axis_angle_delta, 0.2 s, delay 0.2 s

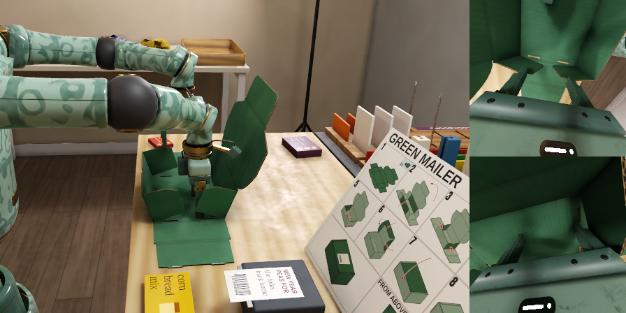R 554 -35 15, 1 0 -100, -8 -100 0, 95. L 542 144 97, 1 1 -100, -99 11 -1, 78. Base. Camera 377 -989 542, 25 89 -39, 97 -25 4

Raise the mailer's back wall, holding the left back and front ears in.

right position: 0.0 -0.2 -1.5; rotation: -0.17 0.88 -0.44 0.6; gripper: 9.5
left position: 0.2 -2.2 -1.9; rotation: 0.00 -0.55 0.83 1.1; gripper: 7.6
base: 0.0 0.0 0.0
